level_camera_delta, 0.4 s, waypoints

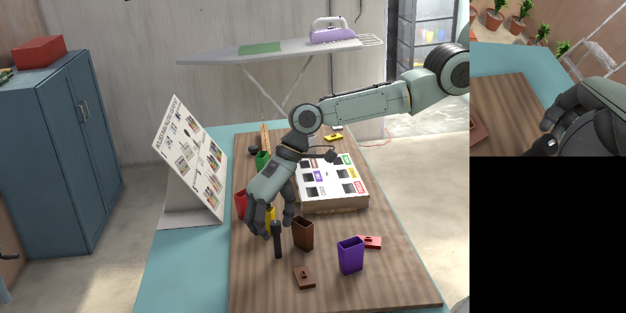R 19 623 881, 1 100 0, -86 0 -51, 45, tips 20 24 149, 30 89 150, 8 88 150, -13 48 80. Base. Camera 724, -5 44 90, 99 12 0

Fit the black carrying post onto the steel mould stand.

R500499500500500500492t500506500i500496500m500495500r500500500 B500500500
